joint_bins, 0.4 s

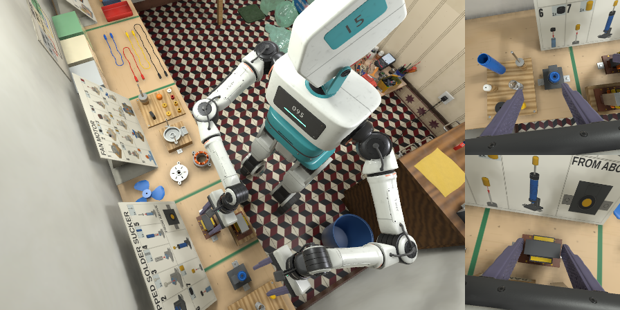R joints 80 0 -95 73 -124 82 92, 566 27 865, 42 -11 -90, -25 -97 0, 76. L joints 56 58 -46 105 -114 85 23, 553 308 970, 42 -10 -90, -24 -97 0, 76. Torso joints 376. Camera 647 179 1887, -31 -27 -91, -74 67 6

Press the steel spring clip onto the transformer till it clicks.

141 140 137 150 138 144 129 151 124 127 126 140 136 124 111 180 128
